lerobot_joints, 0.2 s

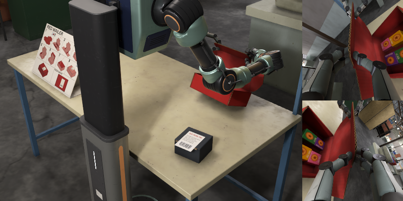R joints 24 7 67 71 -68 -43, 645 -100 250, 43 82 -38, 66 0 75, 0, tips 0 -7 145, 12 9 147, -12 6 146. L joints 23 5 68 69 -66 -42, 644 83 250, 44 -82 -38, -66 0 -75, 0, tips 0 7 144, 12 -8 147, -12 -6 145. Torso joints 872. Base. Camera -762 -1068 1048, 55 65 -52, 76 -65 -3
{"right_j1.pos": 24.1, "right_j2.pos": 6.6, "right_j3.pos": 67.0, "right_j4.pos": 71.2, "right_j5.pos": -67.5, "right_j6.pos": -43.1, "right_grip.pos": 0, "right_thumb_x.pos": 0.0, "right_thumb_y.pos": -7.0, "right_thumb_z.pos": 144.5, "right_index_x.pos": 11.5, "right_index_y.pos": 8.6, "right_index_z.pos": 146.9, "right_middle_x.pos": -11.5, "right_middle_y.pos": 5.7, "right_middle_z.pos": 146.2, "left_j1.pos": 23.2, "left_j2.pos": 4.5, "left_j3.pos": 68.5, "left_j4.pos": 69.0, "left_j5.pos": -66.4, "left_j6.pos": -41.9, "left_grip.pos": 0, "left_thumb_x.pos": 0.0, "left_thumb_y.pos": 7.1, "left_thumb_z.pos": 144.4, "left_index_x.pos": 11.5, "left_index_y.pos": -8.5, "left_index_z.pos": 146.7, "left_middle_x.pos": -11.5, "left_middle_y.pos": -5.7, "left_middle_z.pos": 145.3, "t1.pos": 872.5, "forward.pos": 0.0, "left.pos": 0.0, "turn_left.pos": 0.0}

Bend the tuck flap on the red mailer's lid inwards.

{"right_j1.pos": 23.9, "right_j2.pos": 6.7, "right_j3.pos": 67.1, "right_j4.pos": 71.2, "right_j5.pos": -67.5, "right_j6.pos": -43.4, "right_grip.pos": 0, "right_thumb_x.pos": 0.0, "right_thumb_y.pos": 13.1, "right_thumb_z.pos": 132.8, "right_index_x.pos": 11.5, "right_index_y.pos": -10.9, "right_index_z.pos": 137.5, "right_middle_x.pos": -11.5, "right_middle_y.pos": -10.3, "right_middle_z.pos": 138.1, "left_j1.pos": 23.0, "left_j2.pos": 4.6, "left_j3.pos": 68.7, "left_j4.pos": 68.8, "left_j5.pos": -66.2, "left_j6.pos": -42.2, "left_grip.pos": 0, "left_thumb_x.pos": 0.0, "left_thumb_y.pos": -12.8, "left_thumb_z.pos": 133.5, "left_index_x.pos": 11.5, "left_index_y.pos": 12.6, "left_index_z.pos": 136.6, "left_middle_x.pos": -11.5, "left_middle_y.pos": 8.8, "left_middle_z.pos": 137.6, "t1.pos": 872.2, "forward.pos": -0.1, "left.pos": 0.0, "turn_left.pos": 0.0}
